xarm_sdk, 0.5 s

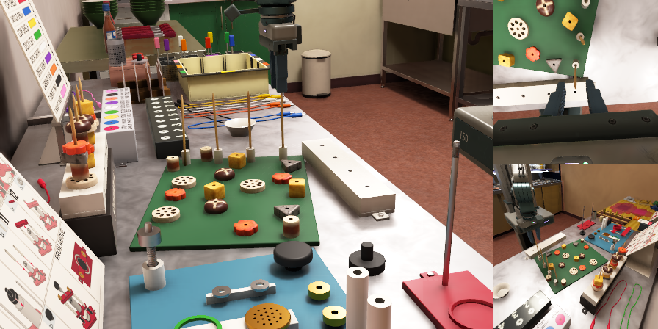R 530 -137 171, 0 1 -100, 12 -99 -1, 30. Base. Camera 690 975 422, -7 -93 -35, -99 10 -5
arm.set_servo_cartesian([530.1, -137.4, 171.4, -179.7, 0.1, 6.8])
arm.set_gripper_position(232)
base.move(0.0, 0.0, 0.0)

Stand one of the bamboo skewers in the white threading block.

arm.set_servo_cartesian([528.3, -137.3, 118.0, -179.7, 0.1, 6.8])
